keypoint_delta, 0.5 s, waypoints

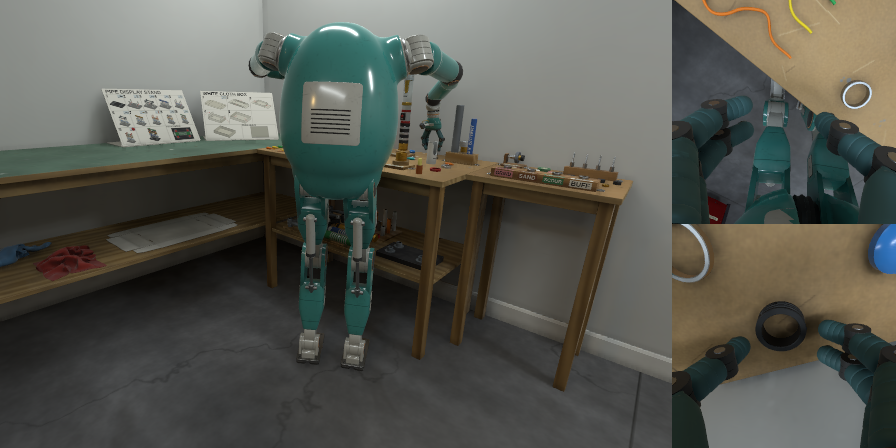R 489 253 1971, 12 99 7, -56 1 83, 54, tips 0 -36 145, 12 35 146, -12 35 146. L -34 174 1721, 0 100 1, 100 0 -5, 49, tips 0 34 146, 12 -33 147, -12 -33 147. Base. Camera 1074, 1 32 95, 100 -3 0

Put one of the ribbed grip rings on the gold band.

R501520495503500496498500504t500500500i500500500m500500500 L500500500504500500495500500i500500500 B500500500
